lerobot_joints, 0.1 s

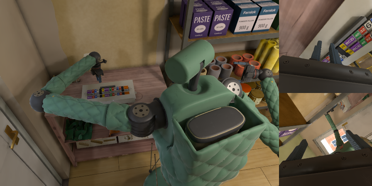R joints -47 29 68 133 -30 76 -133, 281 -517 272, 50 86 5, -31 23 -92, 110. L joints 89 57 -95 106 88 -85 -27, 751 319 114, -1 1 -100, -97 -24 0, 22. Torso joints 695. Base. Camera -461 454 1139, 66 -26 -71, -38 -92 -2
{"right_j1.pos": -47.5, "right_j2.pos": 28.9, "right_j3.pos": 67.9, "right_j4.pos": 133.5, "right_j5.pos": -30.2, "right_j6.pos": 76.4, "right_j7.pos": -132.6, "right_grip.pos": 100, "left_j1.pos": 88.5, "left_j2.pos": 56.6, "left_j3.pos": -94.5, "left_j4.pos": 106.1, "left_j5.pos": 87.5, "left_j6.pos": -85.0, "left_j7.pos": -26.5, "left_grip.pos": 20, "t1.pos": 694.8, "forward.pos": 0.0, "left.pos": 0.0, "turn_left.pos": 0.0}

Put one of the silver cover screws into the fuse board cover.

{"right_j1.pos": -47.5, "right_j2.pos": 29.0, "right_j3.pos": 68.2, "right_j4.pos": 133.5, "right_j5.pos": -30.0, "right_j6.pos": 76.3, "right_j7.pos": -132.4, "right_grip.pos": 100, "left_j1.pos": 88.5, "left_j2.pos": 56.1, "left_j3.pos": -94.0, "left_j4.pos": 98.5, "left_j5.pos": 88.5, "left_j6.pos": -85.3, "left_j7.pos": -9.7, "left_grip.pos": 20, "t1.pos": 692.3, "forward.pos": 0.0, "left.pos": 0.0, "turn_left.pos": 0.0}
